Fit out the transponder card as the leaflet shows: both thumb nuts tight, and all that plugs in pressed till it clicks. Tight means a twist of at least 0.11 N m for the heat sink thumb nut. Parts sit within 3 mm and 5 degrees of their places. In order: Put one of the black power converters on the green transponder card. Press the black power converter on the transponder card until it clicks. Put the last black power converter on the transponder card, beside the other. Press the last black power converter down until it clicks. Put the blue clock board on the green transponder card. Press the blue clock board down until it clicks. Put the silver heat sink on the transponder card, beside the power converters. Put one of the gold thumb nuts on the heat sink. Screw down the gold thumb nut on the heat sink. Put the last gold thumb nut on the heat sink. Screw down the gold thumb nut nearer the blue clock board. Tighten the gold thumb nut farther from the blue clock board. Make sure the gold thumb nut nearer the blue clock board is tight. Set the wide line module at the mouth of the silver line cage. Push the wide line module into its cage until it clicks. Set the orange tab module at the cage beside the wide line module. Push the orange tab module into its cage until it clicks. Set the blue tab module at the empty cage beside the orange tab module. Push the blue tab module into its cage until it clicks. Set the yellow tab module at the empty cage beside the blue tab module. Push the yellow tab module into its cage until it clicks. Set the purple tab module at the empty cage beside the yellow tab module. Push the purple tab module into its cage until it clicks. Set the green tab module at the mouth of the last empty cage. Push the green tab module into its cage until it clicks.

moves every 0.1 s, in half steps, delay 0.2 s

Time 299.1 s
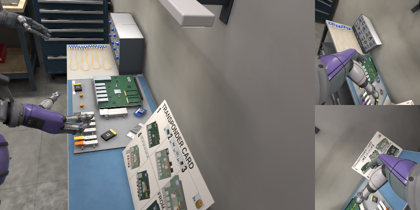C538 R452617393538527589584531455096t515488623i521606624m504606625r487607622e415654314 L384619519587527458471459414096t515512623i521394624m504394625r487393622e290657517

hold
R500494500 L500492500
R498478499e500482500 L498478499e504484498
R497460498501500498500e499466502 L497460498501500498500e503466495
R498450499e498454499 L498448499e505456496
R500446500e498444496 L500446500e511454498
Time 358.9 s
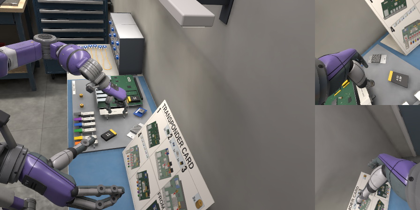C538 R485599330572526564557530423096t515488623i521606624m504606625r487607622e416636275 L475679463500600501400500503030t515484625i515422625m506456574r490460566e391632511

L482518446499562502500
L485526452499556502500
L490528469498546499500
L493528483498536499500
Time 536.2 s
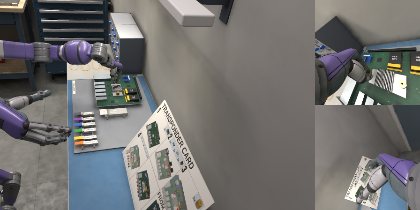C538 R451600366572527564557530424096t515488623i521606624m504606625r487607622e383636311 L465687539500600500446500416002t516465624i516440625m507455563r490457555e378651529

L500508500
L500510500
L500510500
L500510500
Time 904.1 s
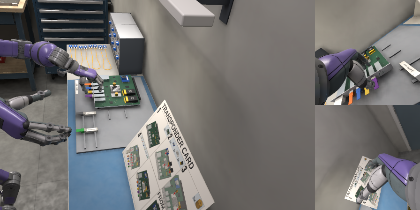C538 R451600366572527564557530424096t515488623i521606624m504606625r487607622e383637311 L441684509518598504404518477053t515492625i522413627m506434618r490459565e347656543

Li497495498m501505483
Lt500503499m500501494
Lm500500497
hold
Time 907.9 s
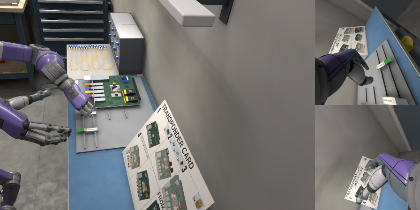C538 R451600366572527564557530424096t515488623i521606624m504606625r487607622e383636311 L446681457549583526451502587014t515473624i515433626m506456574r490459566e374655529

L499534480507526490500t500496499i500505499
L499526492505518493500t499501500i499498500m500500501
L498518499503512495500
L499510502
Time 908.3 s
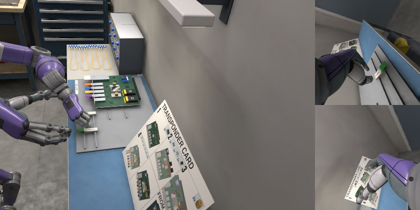C538 R451600366572527564557530424096t515488623i521606624m504606625r487607622e383637311 L447688451560577519470500595008t515470624i515437625m506457574r490459566e373658528

Li500499500
hold
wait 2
L500514500498504499500
L500528500
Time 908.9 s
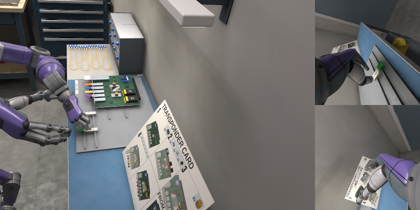C538 R451600366572527564557530424096t515488623i521606624m504606625r487607622e383637311 L447689452562577518472500596011t515472624i515435625m506456575r490459566e373658529

L500532500500502500500e494506501
L500530500
L500522500
L500514500
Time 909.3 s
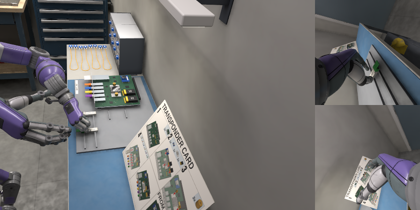C538 R451600366572527564557530424096t515488623i521606624m504606625r487607622e383637311 L447694451562577517474500597011t515472624i515435625m506456575r490459566e371659529

hold
hold
hold
L500500500
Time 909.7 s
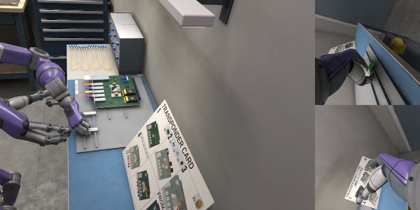C538 R451600366572527564557530424096t515488623i521606624m504606625r487607622e383637311 L447697452562577517474500597011t515472624i515435625m506456575r490459566e371660528

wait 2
Lt500496500i500504500
hold
Lt500496500i500504500
Lt500501500i500502500
Lt501496499i501505499m500500499
Lt501490497i501510497m500500497r500500497
Lt501486496i502513496
Li502512496m500500497r500500497
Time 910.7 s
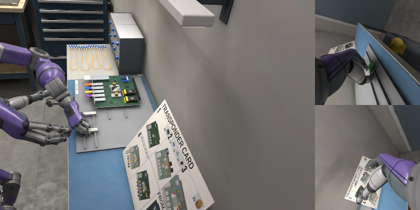C538 R451600366572527564557530424096t515488623i521606624m504606625r487607622e383637311 L447697452562577517474500597007t515469624i516439625m506456574r490459565e371660528

L500488500t501486496i502513496m500500497r500500497
L500468500m500500497
L496448512m500500497r500500497
L486430534m500500497r500499497
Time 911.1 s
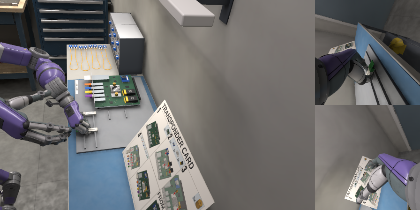C538 R451600366572527564557530424096t515488623i521606624m504606625r487607622e383637311 L447695452562577517474500597005t515468624i516440625m506456570r490459561e372659529

L476436561
L467464584500502500500m500500497r500499498
L462486598
L461494603m500500497r500499498
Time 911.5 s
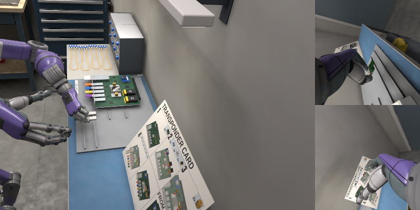C538 R451600366572526564557530424096t515488623i521606624m504606625r487607622e383637311 L443682461562576516474500597005t515468624i516440625m506456567r490458558e364650539

L460500601
L462506598
L465516591m500499498
L473530572
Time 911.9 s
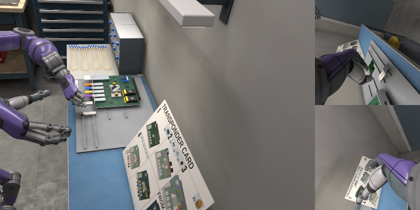C538 R451600366572526564557530424096t515488623i521606624m504606625r487607622e383637311 L435681483563576516475500597005t515468624i516440625m506456564r490457556e343640550

L484542547
L496546519
L504542505
L512524501
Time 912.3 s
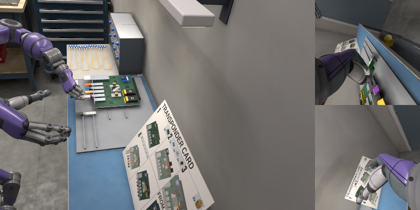C538 R451600366572527564557530424096t515488623i521606624m504606625r487607622e383637311 L430688497563576516475500597006t515468624i516440625m507455562r490457556e334638551

L512510504
L506502502
hold
hold
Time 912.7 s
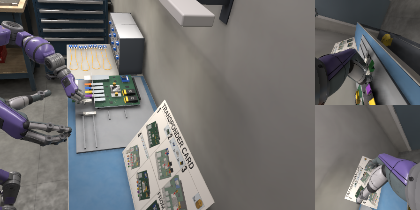C538 R451600366572527564557530424096t515488623i521606624m504606625r487607622e383637311 L432693497562576516475500597006t515468624i516440625m507455562r490457556e336640551

hold
hold
L504500501
L508498503500500503500
L508498503e509492501
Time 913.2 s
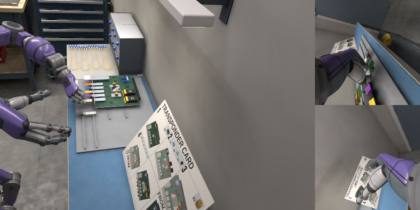C538 R451600366572527564557530424096t515488623i521606624m504606625r487607622e383637311 L432693497562576516475500597006t515468624i516440625m507455562r490457556e336640551

L506500502
L509500504
L512500504
L510500503
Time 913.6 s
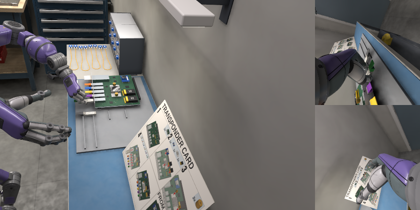C538 R451600366572527564557530424096t515488623i521606624m504606625r487607622e383637311 L434693498561577516475500597006t515468624i516440625m507455562r490457556e338639551

L508500503
hold
L502500501
hold
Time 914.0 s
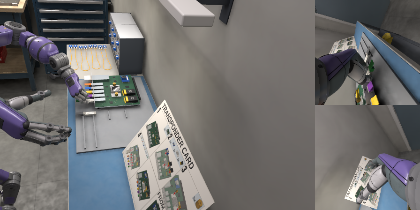C538 R451600366572527564557530424096t515488623i521606624m504606625r487607622e383637311 L436693498561577516475500597005t515468624i515440625m507455562r490457556e339640550

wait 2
L509500501
L517500504
L518500506
L518500506
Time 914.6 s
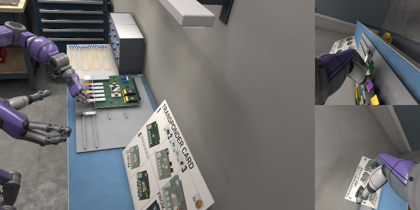C538 R451600366572527564557530424096t515488623i521606624m504606625r487607622e383637311 L437693499561577516475500597006t515468624i515440625m507455562r490457556e341640550

L515500503
L512500504
hold
hold
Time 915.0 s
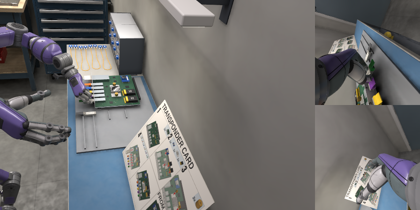C538 R451599366572526564557530424096t515488623i521606624m504606625r487607622e383637311 L439693499561578516475500597005t516468624i516440625m507455562r490457556e343641550

hold
Lt499494498i501507498
Lt499500500i500501500
L508500503t500501500i500499500
Lt499502500i500498500
Lt499503500i500498500
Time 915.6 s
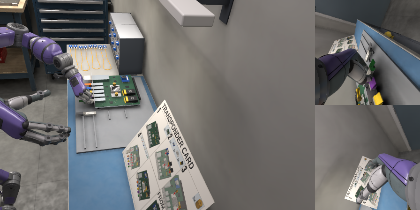C538 R451600366572526564557530424096t515488623i521606624m504606625r487607622e383637311 L440693499561577516475500597007t518468624i515439626m507455562r490457556e343641550

Lt498503500
Lt497503500
Lt496504501
hold
Lt495505501
hold
L504502505t495505500
L504498505t494506500
L504492505
L504480505t494507501
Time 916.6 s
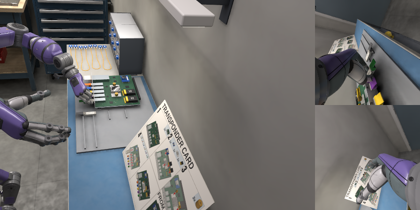C538 R451600366572526564557530424096t515488623i521606624m504606625r487607622e383637311 L440693499561577516474500597008t519469624i515437626m507455562r490457556e343641550

L504466505500502497500t493506501
L500464500i500499500m500500501
L500468500t498501500r500500501
L500480500t501497500m500501504r500501504
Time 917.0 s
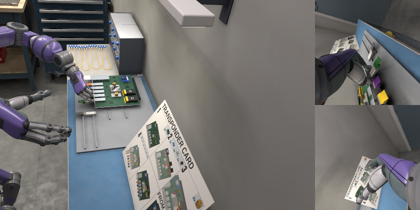C538 R451600367572527564557530424096t515488623i521606624m504606625r487607622e383637311 L440688500562577516475500597013t515474624i515437626m507455562r490457556e342639550

L500490500t503497500i500499500m500500504r500501505
Lt502497500m500501504r500501505
Lm500503505r500501505
Lm500502505r500501505
